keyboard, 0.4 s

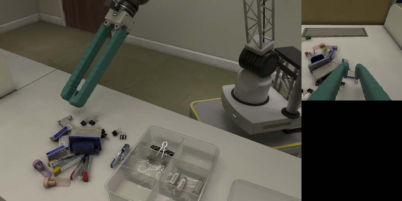R -243 495 731, -51 68 -53, -71 1 70, 22. Camera 592, 0 57 82, 100 0 0

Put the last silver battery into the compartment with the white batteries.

> a17 f21 w12 e1
